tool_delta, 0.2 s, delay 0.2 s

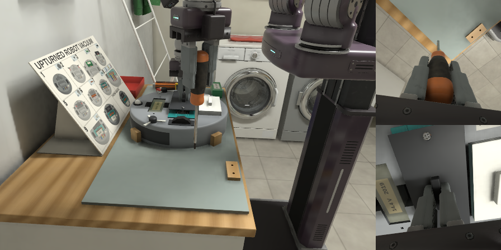R -3 326 845, 0 100 0, 100 0 -5, 11. L 23 150 481, 0 100 0, 85 0 53, 30. Base. Camera 436, 1 46 89, 100 -3 0

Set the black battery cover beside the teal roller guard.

R500501501500500500521 L500501499500500500491 B500500500
